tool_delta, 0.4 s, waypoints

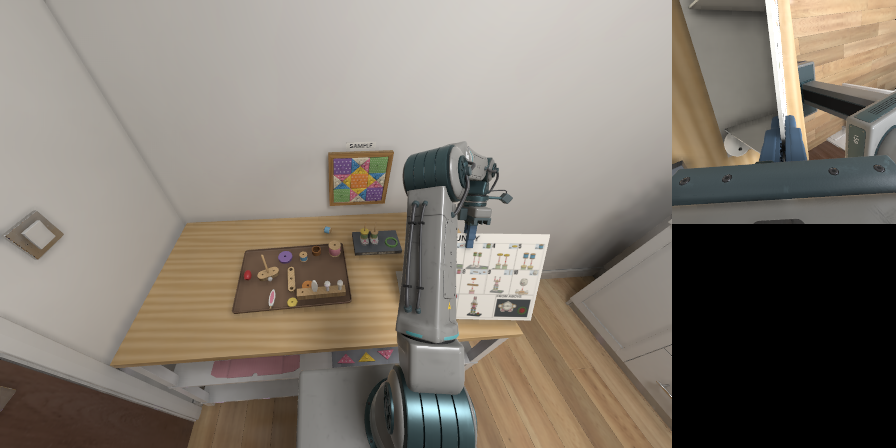R 412 562 489, -1 86 -51, -2 -51 -86, 3. Base. Camera 1562, 0 70 72, 100 0 0

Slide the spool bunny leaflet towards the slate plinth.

R458479486500503495497 B500500500
